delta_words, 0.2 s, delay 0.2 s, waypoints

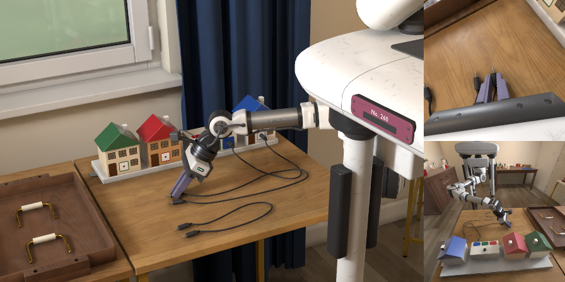R -131 862 1537, -56 82 -10, -16 1 99, 11. Base. Camera 878, -2 42 91, 100 4 0

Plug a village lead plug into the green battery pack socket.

R right 6 up 24 away 9 close 11 B500500500
